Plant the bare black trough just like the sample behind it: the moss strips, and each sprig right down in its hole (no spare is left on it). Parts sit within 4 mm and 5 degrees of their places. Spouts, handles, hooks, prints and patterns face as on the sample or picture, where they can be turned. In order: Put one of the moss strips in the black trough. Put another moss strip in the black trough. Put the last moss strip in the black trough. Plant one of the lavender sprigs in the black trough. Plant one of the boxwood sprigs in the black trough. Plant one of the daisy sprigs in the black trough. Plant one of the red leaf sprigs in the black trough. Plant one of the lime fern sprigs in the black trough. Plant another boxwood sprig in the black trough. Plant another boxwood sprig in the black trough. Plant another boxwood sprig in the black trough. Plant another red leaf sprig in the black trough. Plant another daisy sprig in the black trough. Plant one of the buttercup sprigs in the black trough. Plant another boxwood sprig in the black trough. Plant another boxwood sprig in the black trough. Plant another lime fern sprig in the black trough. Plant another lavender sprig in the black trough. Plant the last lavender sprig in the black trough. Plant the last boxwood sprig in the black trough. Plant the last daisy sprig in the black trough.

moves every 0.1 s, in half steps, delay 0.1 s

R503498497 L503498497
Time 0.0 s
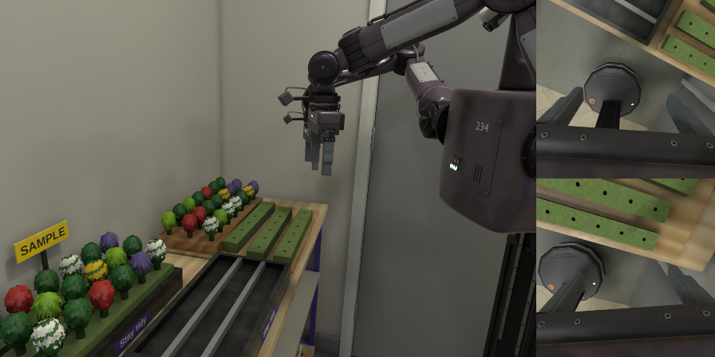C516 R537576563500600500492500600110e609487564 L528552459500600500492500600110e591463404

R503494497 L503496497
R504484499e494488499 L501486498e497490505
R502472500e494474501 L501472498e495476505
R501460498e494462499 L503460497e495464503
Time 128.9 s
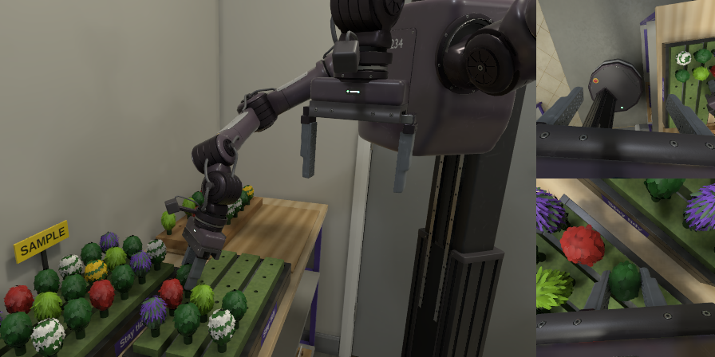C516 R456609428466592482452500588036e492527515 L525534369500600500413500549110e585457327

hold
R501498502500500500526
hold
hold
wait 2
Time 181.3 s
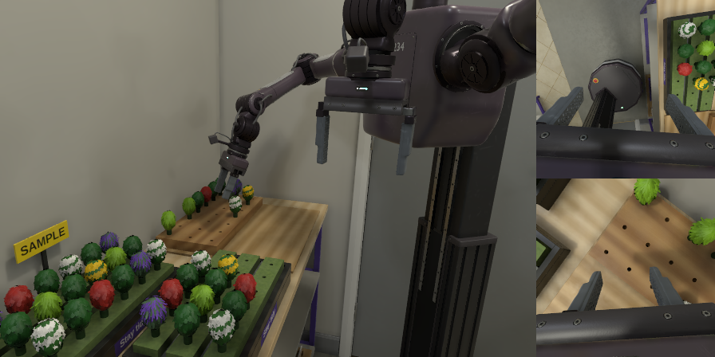C516 R463593533465592484457500590062e535497591 L532534389500600500413500549110e593457347

R488502604500502500500
R488502604
R487504607501502502500
R487504607501504502500
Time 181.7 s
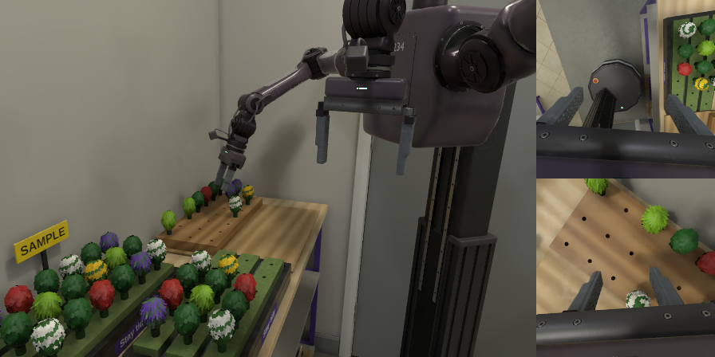C516 R460594557465592484459500591062e542492594 L532534389500600500413500549110e593457347

R488502604500504500500
R488502604
R488502604500502500500
R486502605502504499500
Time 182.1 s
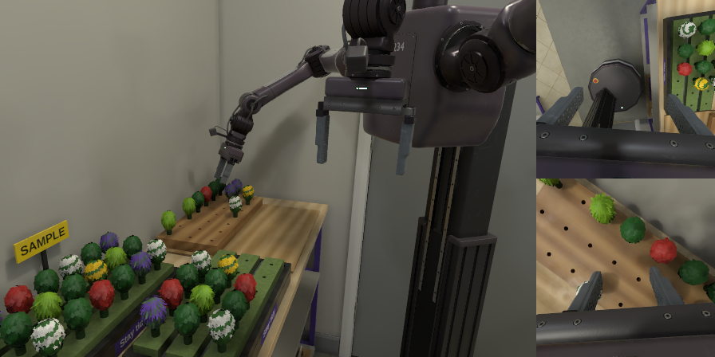C516 R456596580465592485461500592062e545491595 L532534389500600500413500549110e593457347

R486502603
R488502602
R490504603
R490506603501502502500
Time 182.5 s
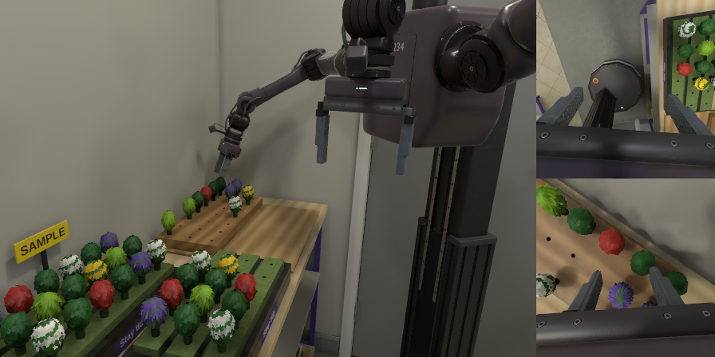C516 R453597604465593486462500592062e542493594 L532534389500600500413500549110e593457347

R491512593e451534477
R493518568e448534474
R491516541e459532474
R500510519e476520487
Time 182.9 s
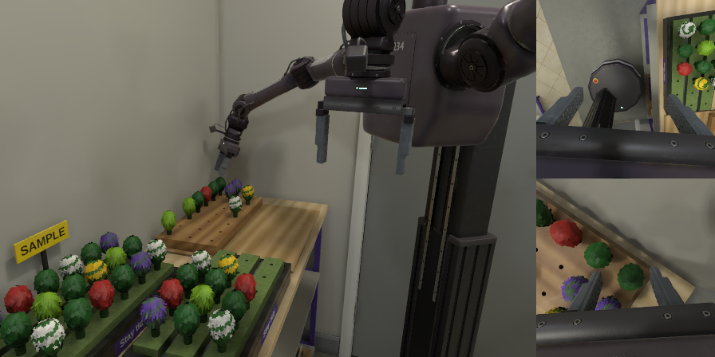C516 R451600620464592485462500593062e532500590 L532534389500600500413500549110e593457347

Re492506496
hold
hold
hold
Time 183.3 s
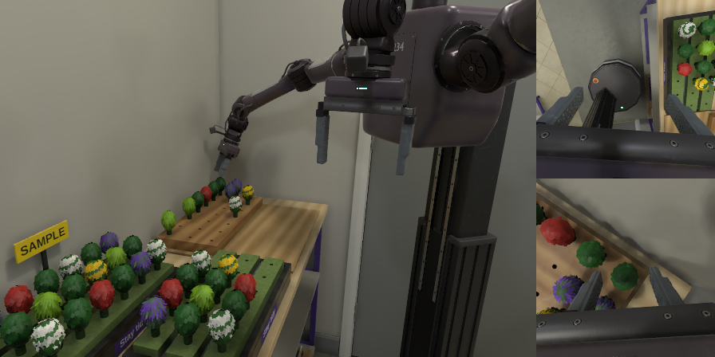C516 R450601623464592486463500593062e530502588 L532534389500600500413500549110e593457347

hold
R502498495
hold
hold
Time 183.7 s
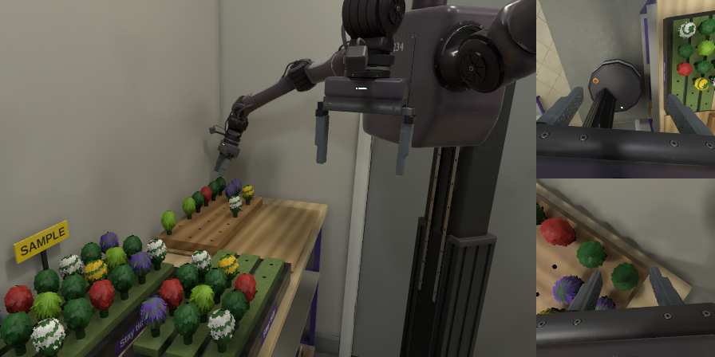C516 R450601623464592486463500593062e530502588 L532534389500600500413500549110e593457347

R505518496
R507540495
R503550497
R501550497
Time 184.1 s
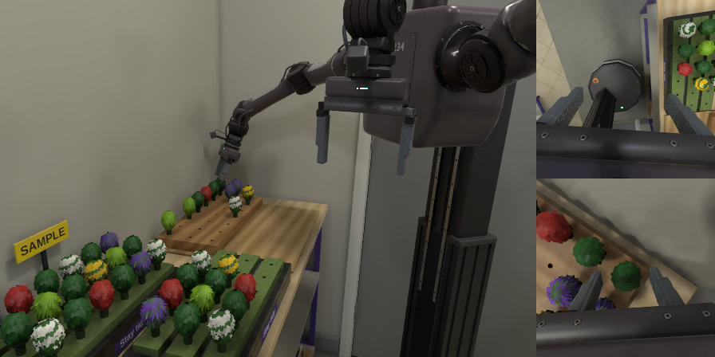C516 R451607622464592486463500593062e529505587 L532534389500600500413500549110e593457347

R503544497
R503532497
R504516499
R504502499
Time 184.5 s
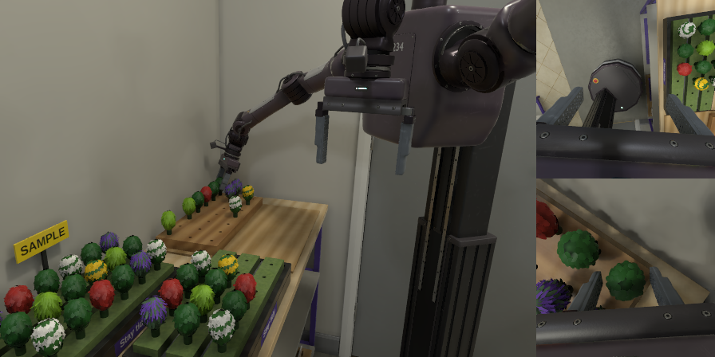C516 R451616622464592486463500593062e525513583 L532534389500600500413500549110e593457347

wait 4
R503498497500500500472
hold
hold
hold
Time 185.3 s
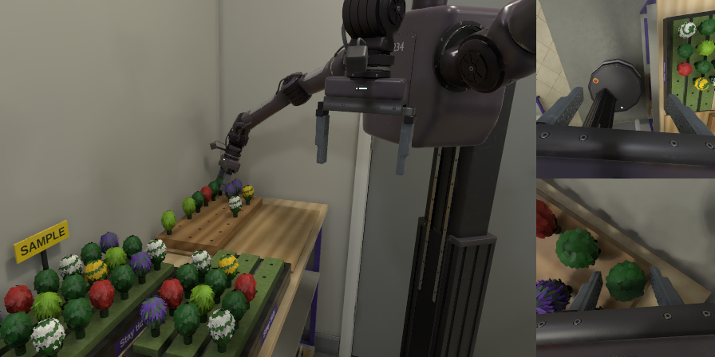C516 R451617622464592486463500593062e525514582 L532534389500600500413500549110e593457347

hold
hold
R502480499
R502452499500500500492
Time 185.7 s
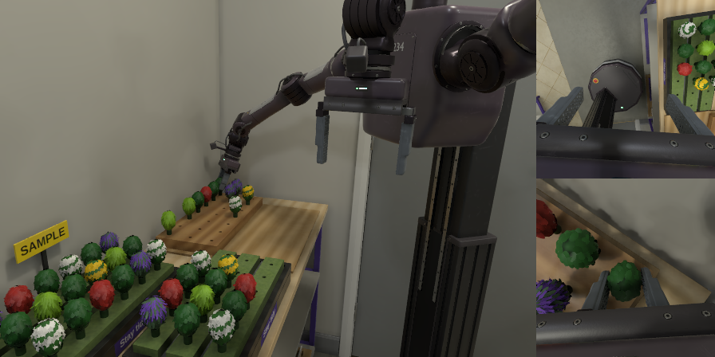C516 R451617622464592486463500593039e525514582 L532534389500600500413500549110e593457347

R504426494
R507406485
R511404466
R517418441
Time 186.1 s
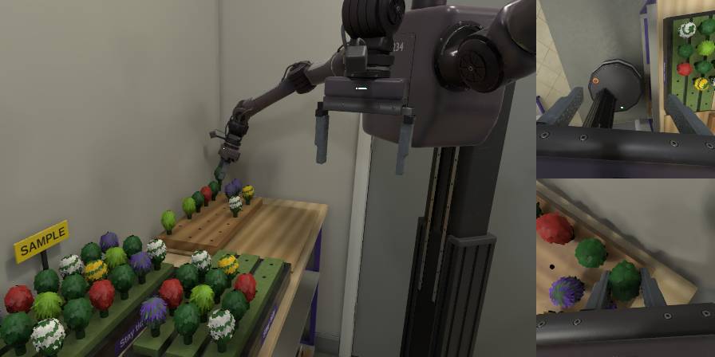C516 R451602621464592486463500593035e532502589 L532534389500600500413500549110e593457347

R521438416500498500507
R523458403
R523474396
R524486394
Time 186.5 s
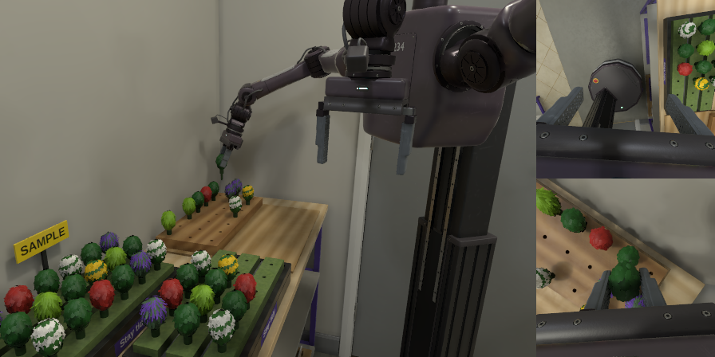C516 R455588605464592487462499593035e545490595 L532534389500600500413500549110e593457347

R524492394e521492505
R524498394e514500504
R524502394
R526504393
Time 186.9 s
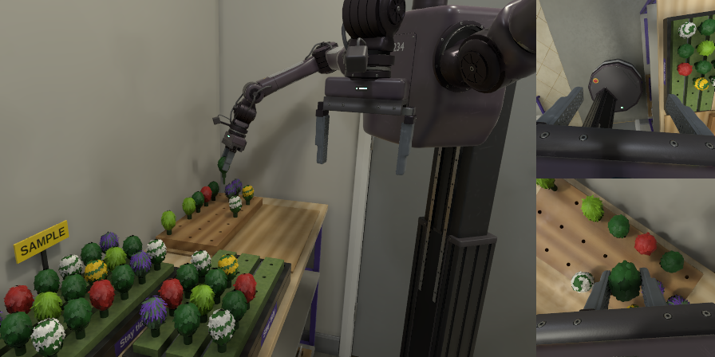C516 R460586582464592486462499593036e551487597 L532534389500600500413500549110e593457347

R526504393
R526504395
R524502396
R524502396
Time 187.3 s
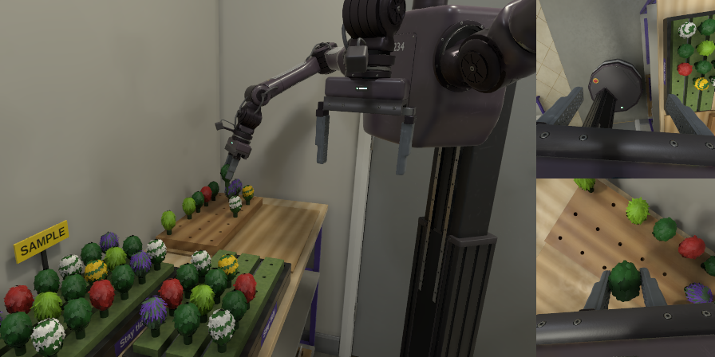C516 R465588559464592486462499593036e550488596 L532534389500600500413500549110e593457347

R524504396
R526504395
R524504396
R524504396
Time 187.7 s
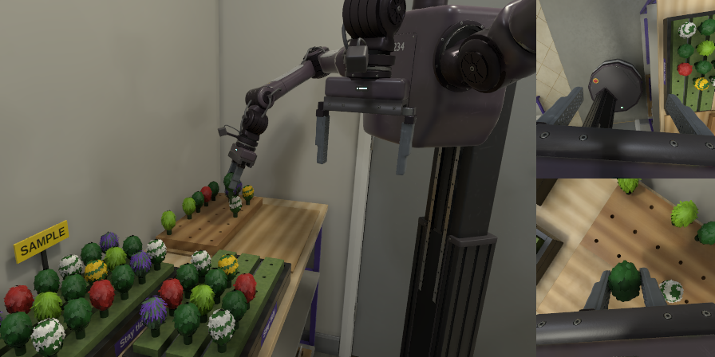C516 R470589536464592486462499593036e542492594 L532534389500600500413500549110e593457347

R526504395
R526504395e426536459
R524502396
R523502396500502500500
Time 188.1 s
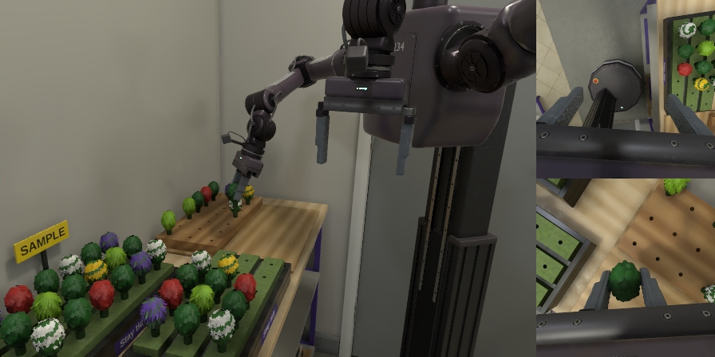C516 R475590515464592486462500593036e528500588 L532534389500600500413500549110e593457347

R526504395
R525504398
R525504398
R524502396e434532398
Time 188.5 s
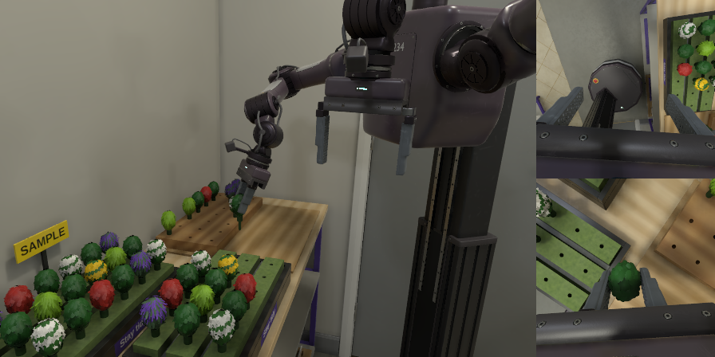C516 R479591492464592486463500593036e511510572 L532534389500600500413500549110e593457347

R524502396e442528391
R525504398e456528388
R527504397e466526387
R527504397e470508381
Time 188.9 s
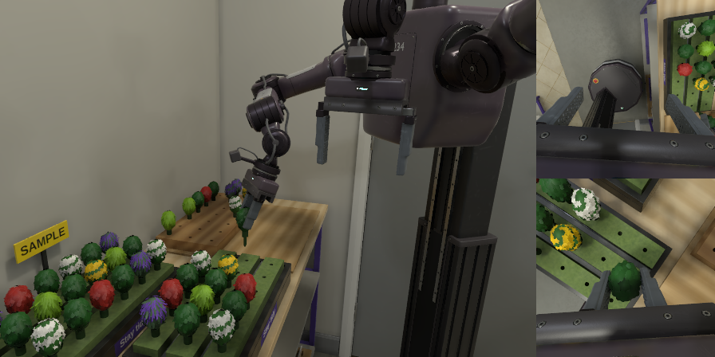C516 R485592466464592486463499593036e499517549 L532534389500600500413500549110e593457347

R526504400e477494381
R524506400e489498387
R522512414
R518520438
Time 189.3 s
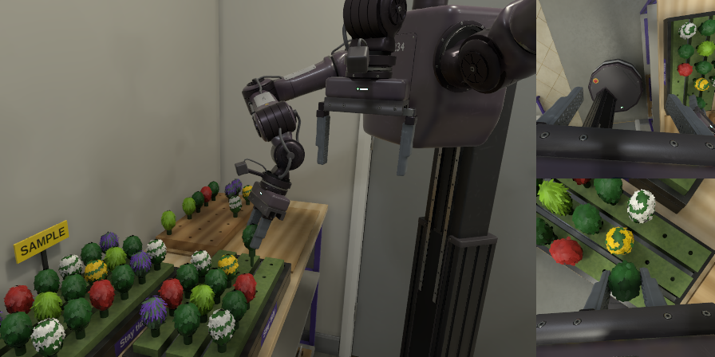C516 R489593446464592487463499593036e494518523 L532534389500600500413500549110e593457347

R509518467
R503508490
hold
hold
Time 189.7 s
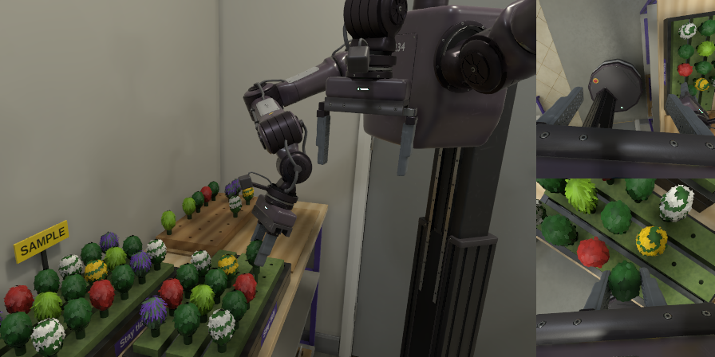C516 R492597434464592487463499593036e496520514 L532534388500600500413500549110e593457347

hold
hold
hold
R501498504
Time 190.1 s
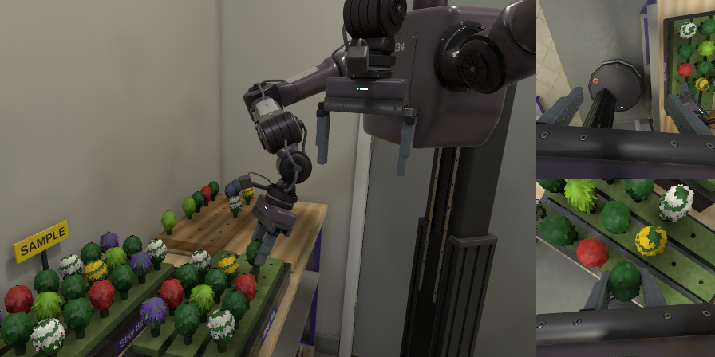C516 R492597434464592486463499593036e496520514 L532534389500600500413500549110e593457347

R502498506
hold
hold
hold
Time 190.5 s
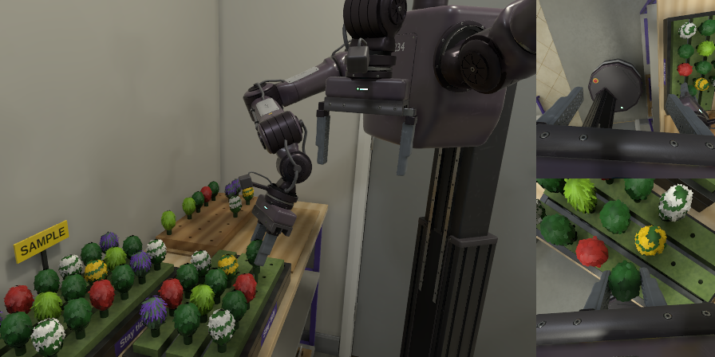C516 R492597435464592486463500593036e496520514 L532534389500600500413500549110e593457347

R501510502
R501520502
R501522502
R501522502
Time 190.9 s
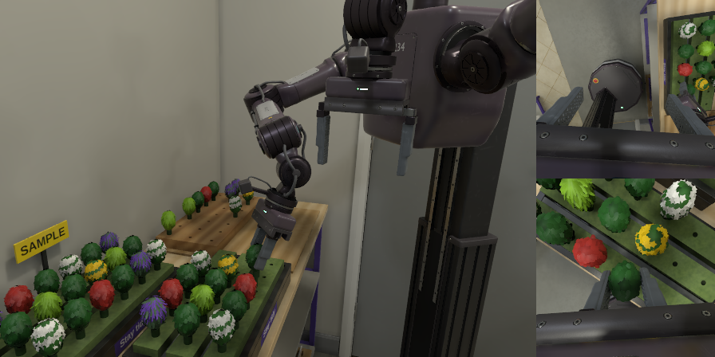C516 R492600434464592486463499593036e496521514 L532534389500600500413500549110e593457347

R501524502
R501524504
R503524503
R503526503
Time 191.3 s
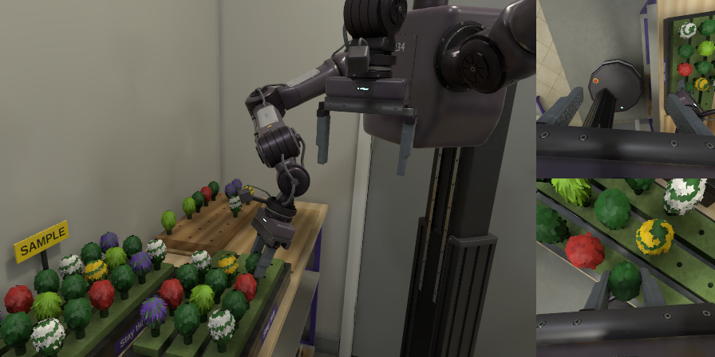C516 R492605434464592486463499593036e497523514 L533534389500600500413500549110e593457347

R501524504
R501520504
R503512503
R503506503
